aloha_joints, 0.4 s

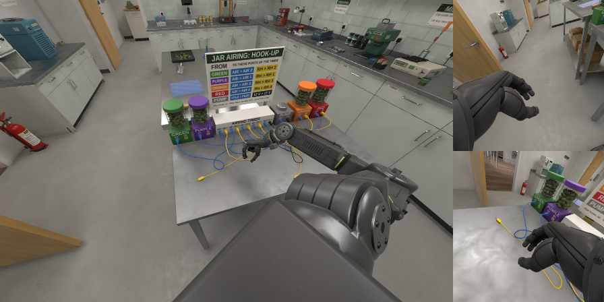R joints -40 56 34 109 92 -56 -13, 361 -417 134, -6 37 -93, 99 16 0, 21, tips 12 23 104, 20 56 105, 5 56 105, -8 34 56, -18 33 50. L joints 30 109 -78 122 -36 1 148, 335 399 141, 3 -37 -93, -100 -8 0, 21, tips 12 -22 105, 20 -56 106, 5 -56 105, -8 -34 56, -18 -33 50. Torso joints 842. Base. Head -42 48. Camera 110 -55 661, 50 -45 -74, -67 -74 0
[0.532, 1.897, -1.361, 2.129, -0.637, 0.016, 2.585, 0.26, 0.012, -0.022, 0.105, 0.020, -0.056, 0.106, 0.005, -0.056, 0.105, -0.008, -0.034, 0.056, -0.018, -0.033, 0.050, -0.696, 0.975, 0.593, 1.899, 1.602, -0.978, -0.226, 0.26, 0.012, 0.023, 0.104, 0.020, 0.056, 0.105, 0.005, 0.056, 0.105, -0.008, 0.034, 0.056, -0.018, 0.033, 0.050, 0.842, 0.000, 0.000, 0.000, -0.734, 0.838]

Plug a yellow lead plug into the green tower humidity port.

[0.532, 1.893, -1.359, 2.123, -0.636, 0.020, 2.586, 0.26, 0.012, -0.022, 0.105, 0.019, -0.056, 0.106, 0.005, -0.056, 0.105, -0.008, -0.034, 0.055, -0.017, -0.033, 0.049, -0.693, 0.980, 0.587, 1.900, 1.598, -0.975, -0.220, 0.26, 0.013, 0.023, 0.104, 0.020, 0.056, 0.105, 0.005, 0.056, 0.105, -0.009, 0.034, 0.055, -0.018, 0.033, 0.050, 0.842, -0.044, -0.030, -0.163, -0.734, 0.838]
